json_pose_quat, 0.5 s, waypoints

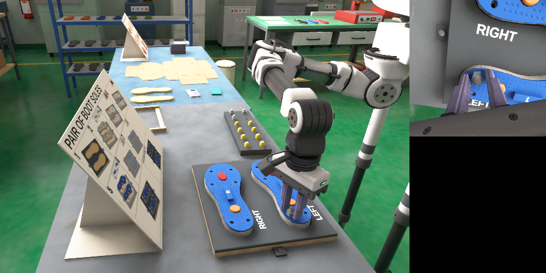R 560 384 53, 0 0 -100, 60 -80 0, 25. Base. Camera 743 902 510, 2 -88 -48, -100 -3 2
{"arm": {"position": [0.560, 0.384, 0.053], "rotation": [0.002, 0.948, 0.318, -0.001], "gripper": 0.025}, "base": [0.000, 0.000, 0.000]}

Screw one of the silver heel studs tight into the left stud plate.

{"arm": {"position": [0.560, 0.383, 0.053], "rotation": [0.001, 0.605, 0.796, 0.000]}}
